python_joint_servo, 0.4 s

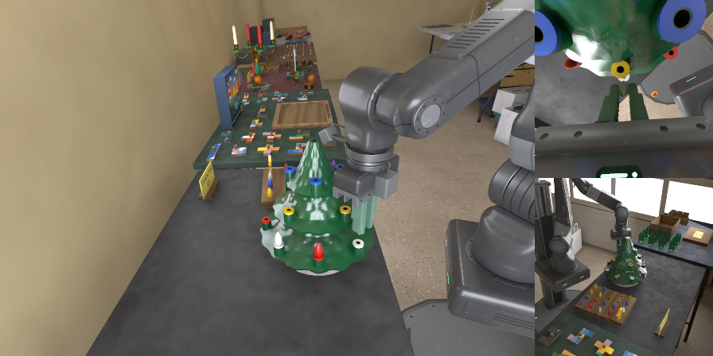R joints -46 13 102 0 65 72, 352 211 129, 0 0 -100, -43 -90 0, 13. Torso joints 301. Base. Camera 300 649 478, 40 -77 -50, -90 -42 -9
arm.servo_j([-0.807, 0.230, 1.783, 0.001, 1.128, 1.249])
arm.gripper.move(0.013)
torso.move(0.301)
base.move(0.000, 0.000, 0.000)

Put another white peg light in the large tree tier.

arm.servo_j([-0.804, 0.242, 1.795, 0.001, 1.104, 1.247])
arm.gripper.move(0.000)
